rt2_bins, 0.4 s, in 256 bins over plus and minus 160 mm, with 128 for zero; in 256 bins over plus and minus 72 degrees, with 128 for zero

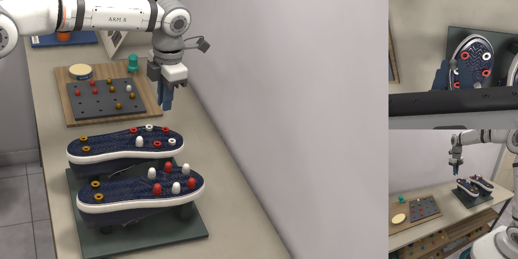R 592 95 977, 0 0 -100, 21 -98 0, 14. Base. Camera 281 -868 1663, 30 74 -60, 95 -31 10

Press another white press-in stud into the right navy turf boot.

0 130 81 120 128 128 128 255 128 128 128
